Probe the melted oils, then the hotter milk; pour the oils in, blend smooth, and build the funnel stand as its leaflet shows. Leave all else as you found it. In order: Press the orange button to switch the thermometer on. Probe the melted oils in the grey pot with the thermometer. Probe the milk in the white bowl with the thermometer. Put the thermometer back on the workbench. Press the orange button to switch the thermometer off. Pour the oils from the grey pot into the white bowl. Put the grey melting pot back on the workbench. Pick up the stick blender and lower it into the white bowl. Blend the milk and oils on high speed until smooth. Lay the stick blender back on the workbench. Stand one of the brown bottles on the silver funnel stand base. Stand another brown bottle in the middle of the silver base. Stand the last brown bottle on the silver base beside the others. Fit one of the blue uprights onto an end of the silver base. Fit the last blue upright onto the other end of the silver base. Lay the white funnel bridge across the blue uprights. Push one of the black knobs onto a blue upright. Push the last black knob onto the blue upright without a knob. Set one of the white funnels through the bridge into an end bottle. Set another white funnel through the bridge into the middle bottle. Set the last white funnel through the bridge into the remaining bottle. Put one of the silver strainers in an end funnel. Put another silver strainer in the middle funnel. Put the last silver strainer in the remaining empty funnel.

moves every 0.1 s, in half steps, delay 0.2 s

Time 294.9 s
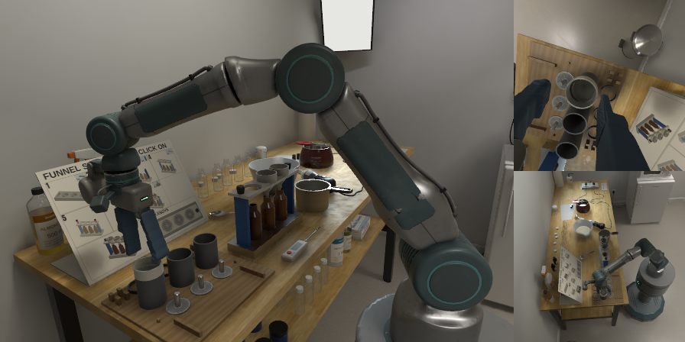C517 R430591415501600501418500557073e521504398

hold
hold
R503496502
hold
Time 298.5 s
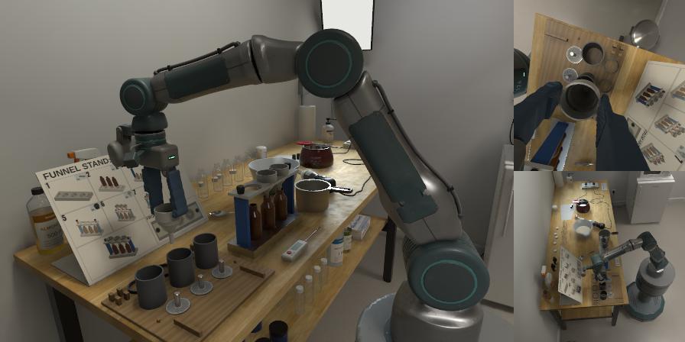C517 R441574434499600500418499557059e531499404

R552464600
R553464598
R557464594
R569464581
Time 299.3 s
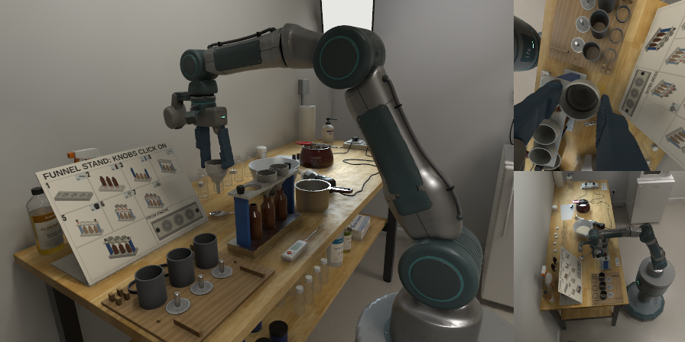C517 R466560473499600500418499557059e542496416

R570544501501500498500
R538562499
R514554498
R502532497
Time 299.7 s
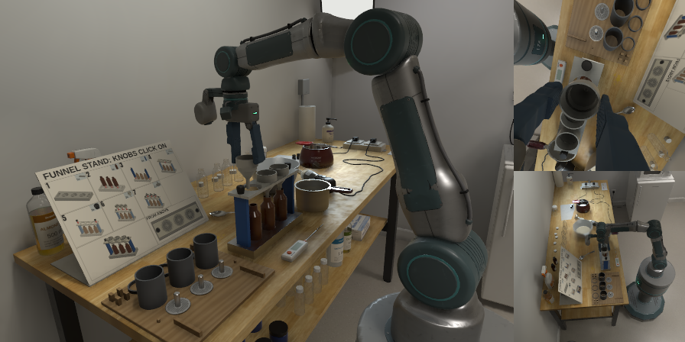C517 R484561476499600500418499557059e554491411

R501512496
hold
hold
hold
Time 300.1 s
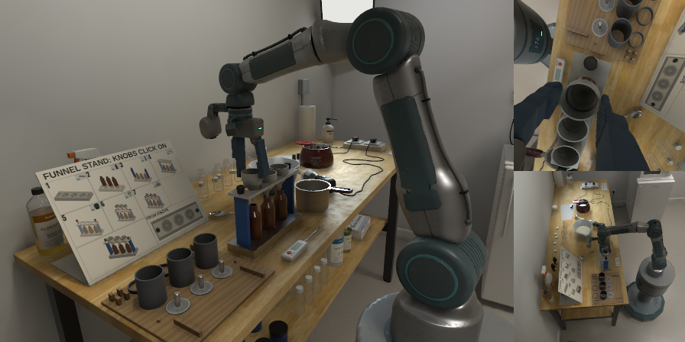C517 R486570476500600500418499557059e555491411

R501498498
hold
R501498496
hold
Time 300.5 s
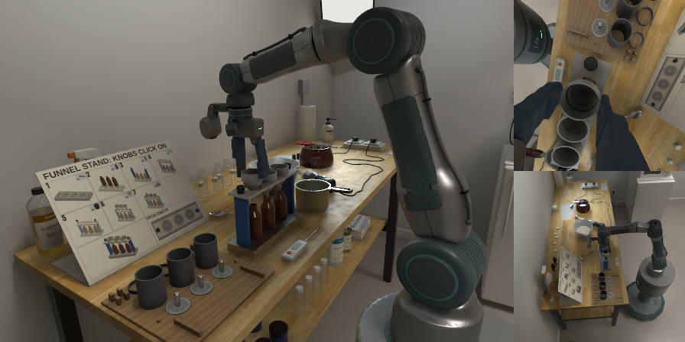C517 R486570476499600500418499557059e555491411

R501498496
hold
hold
hold
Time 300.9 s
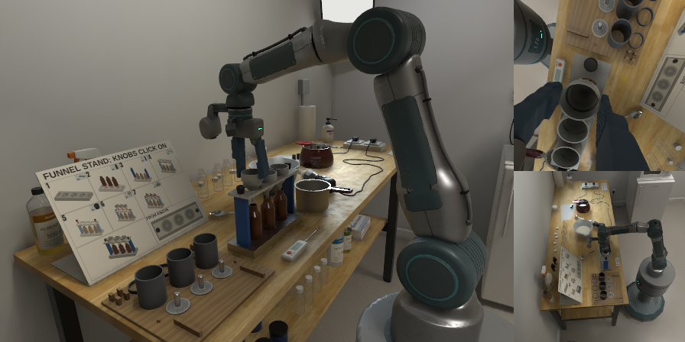C517 R486570475499600500418499557059e555491411

R500506497
R499516494
R501526496
R502526497
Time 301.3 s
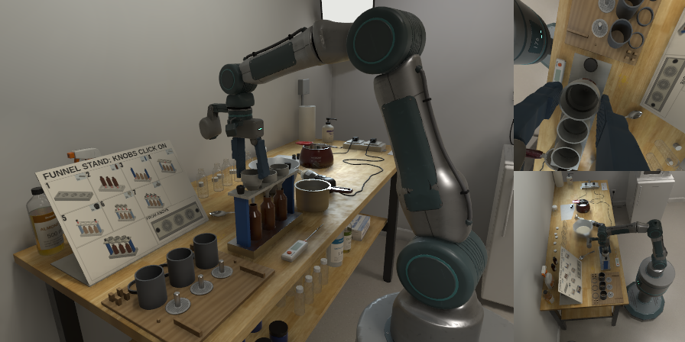C517 R486570475499600500418499557059e555491411

R501518498
R501508498
hold
hold
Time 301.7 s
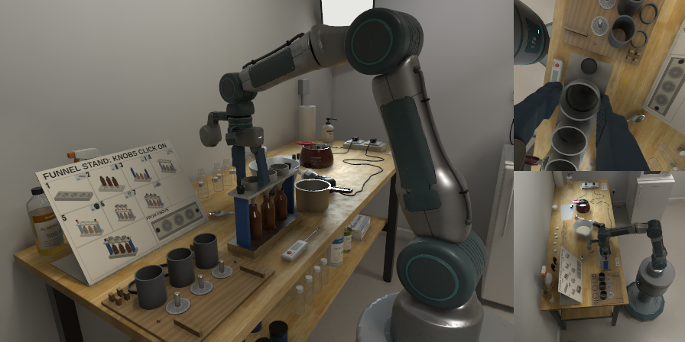C517 R486575475499600500418499557059e554491411

R498504499503500500512
hold
hold
R501498498
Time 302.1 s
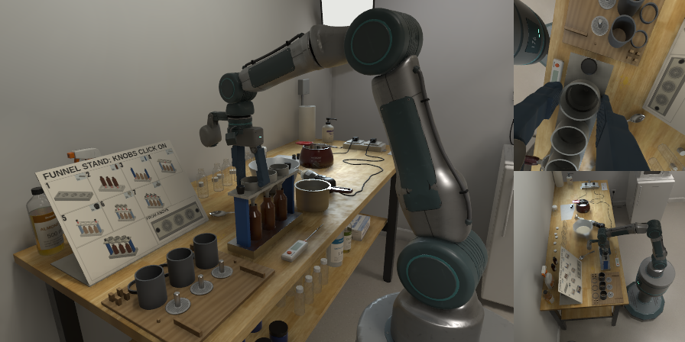C517 R486575475500600501418500557059e554491411

hold
hold
hold
hold
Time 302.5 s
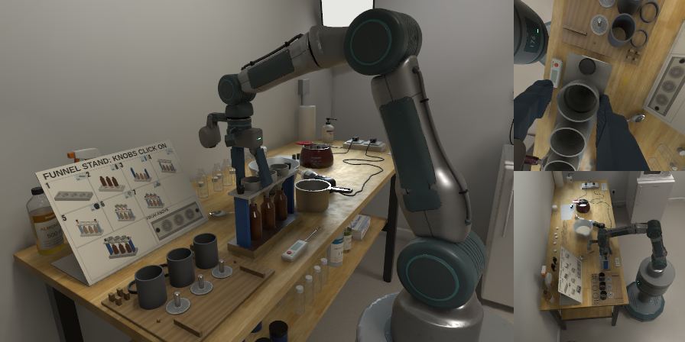C517 R485576475500600501418499557071e554491411

R498474499
R494454491500500500489
R483456457
R472474421500500500477
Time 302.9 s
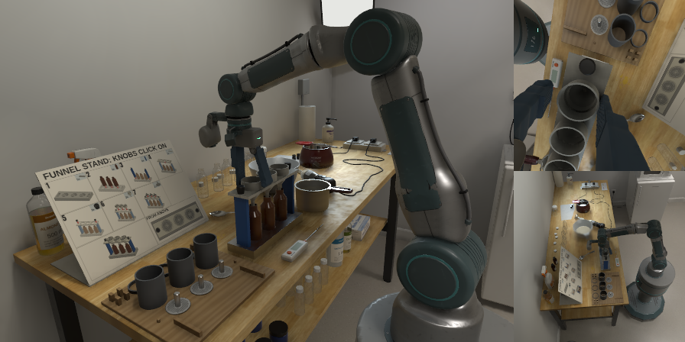C517 R485574475500600501418499557071e554491411

R465484398
R463486391499500502488
R461490390
R463498394498500499492
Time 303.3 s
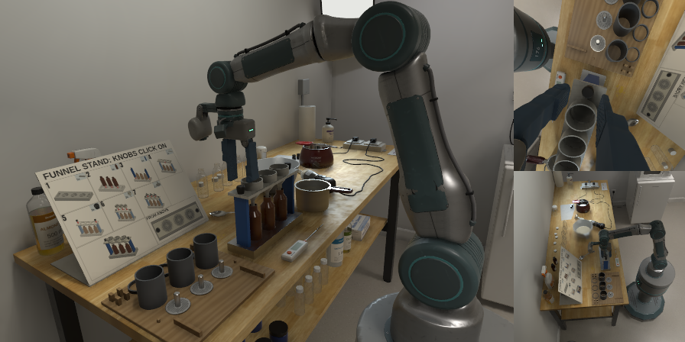C517 R480568462500600502418499557048e556489405

R469528409
R476564429
R488592460
R497606485
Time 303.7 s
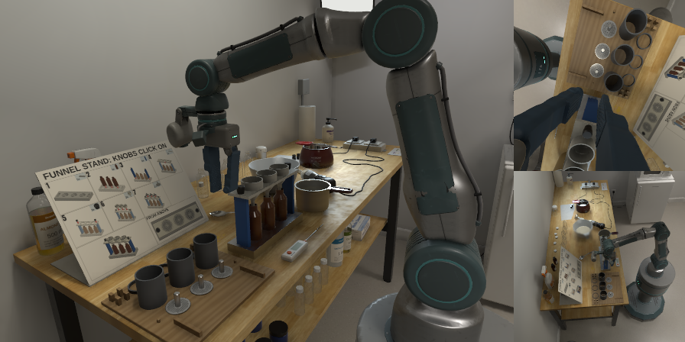C517 R472569440500600502418499557028e556488399

R503612500
R504606501
R503584500
R503560500500500503500
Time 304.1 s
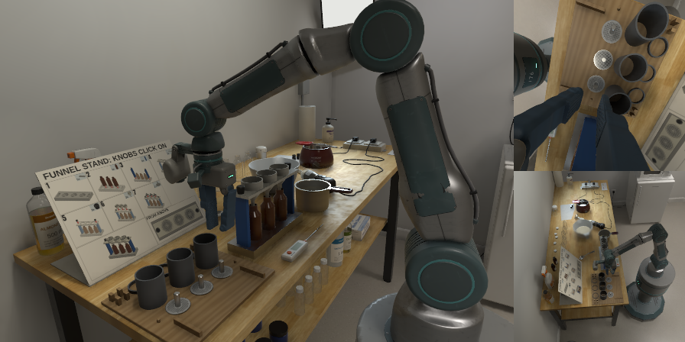C517 R469591435501600501418500557028e550490400

R503532500
R503512500
hold
hold
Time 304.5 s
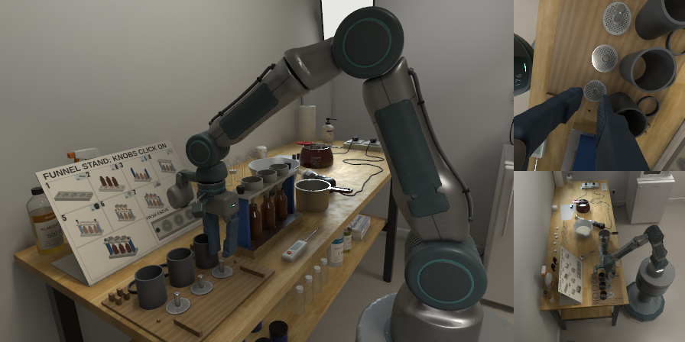C517 R470605435500600501418499557028e545492403

hold
hold
hold
hold
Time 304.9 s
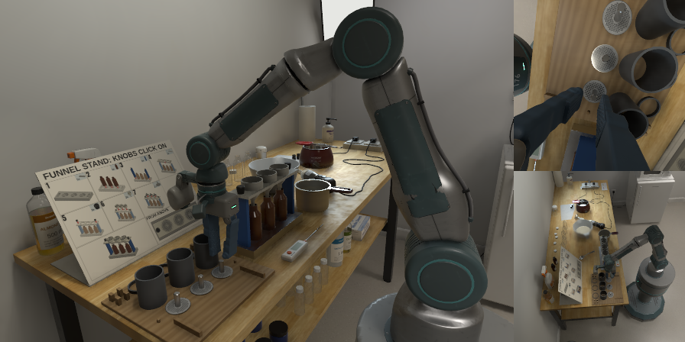C517 R470605435500600501418499557028e545492403

hold
R504520501
R504540501498500499493
R506544499
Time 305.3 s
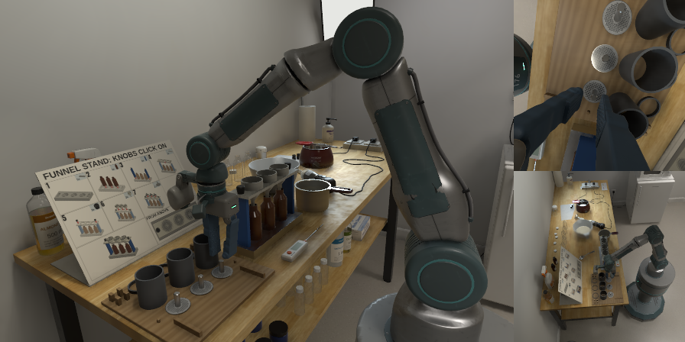C517 R470605435500600501418499557028e545492403

R505530496
R506514495
hold
R503498500
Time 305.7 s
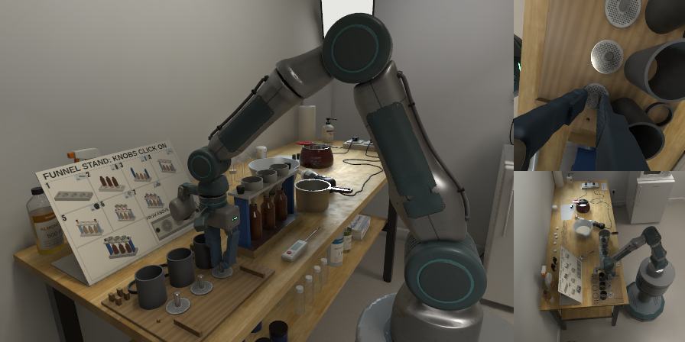C517 R470613435500600500418500557021e541494404

R502498501499498502479
hold
hold
hold
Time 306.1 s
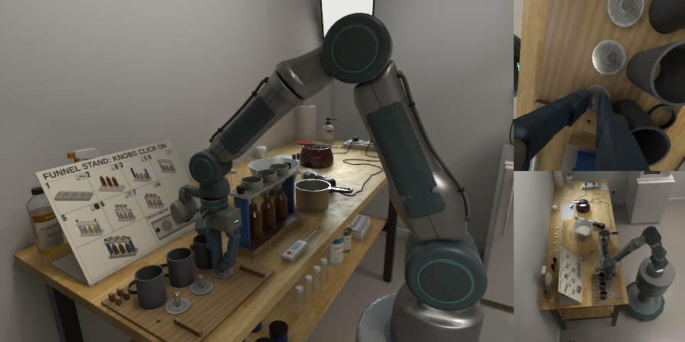C517 R470614435500600500417500556011e541494404

hold
hold
R501468498
R501436498
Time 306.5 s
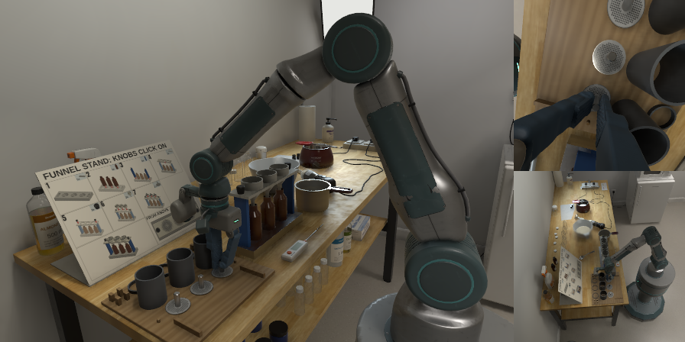C517 R470614435500600500417500556010e541494404

R503406500
R503396500
R502388501
R501388498
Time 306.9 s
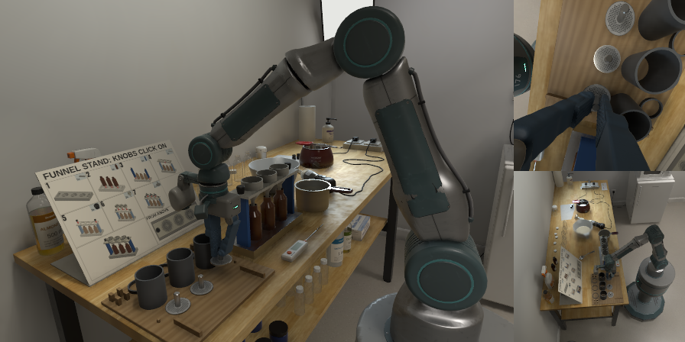C517 R470603435499600500417499556010e547491402

R501388498
R503390502
R514398521
R527410543
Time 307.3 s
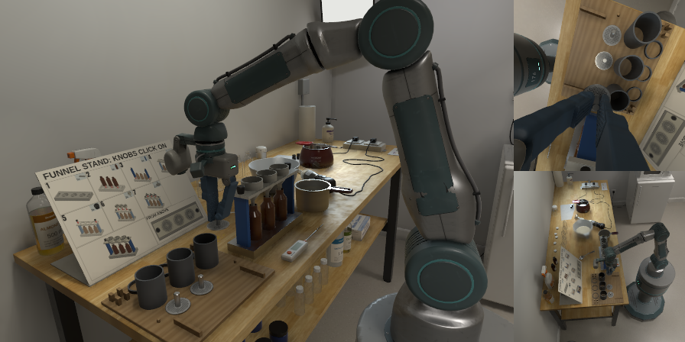C517 R471580435499600500417499556010e555489399

R541442569502502501500
R553470586
R560490593
R560496596503500500500
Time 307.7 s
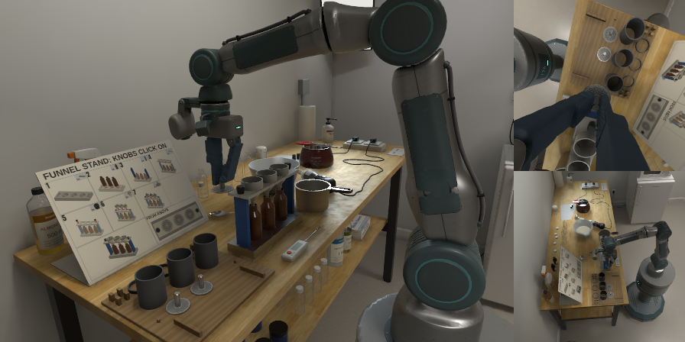C517 R475562443499600500417499556010e559488399

R557498597
R557498597504500501500
R560498596
R560498596
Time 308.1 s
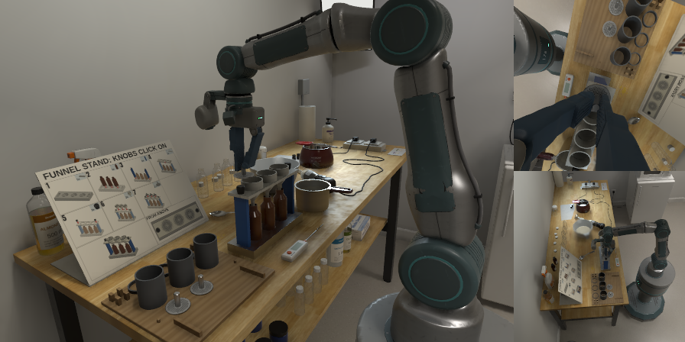C517 R487560463498600500418498557010e562488402

R558498595502500501500
R558500595
R557498594504500501500
R553500586
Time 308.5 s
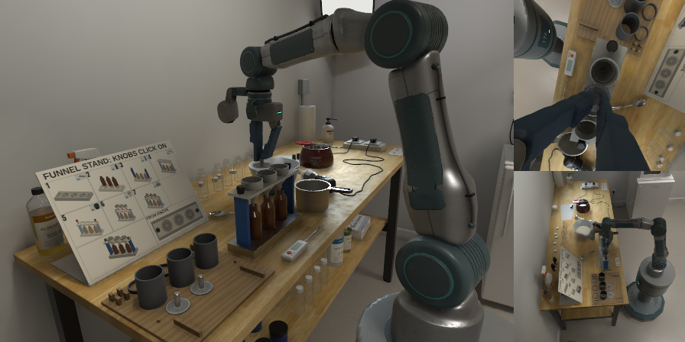C517 R499560483497600501418497557010e562489409

R536516558
R520530530
R507526508
R503510500
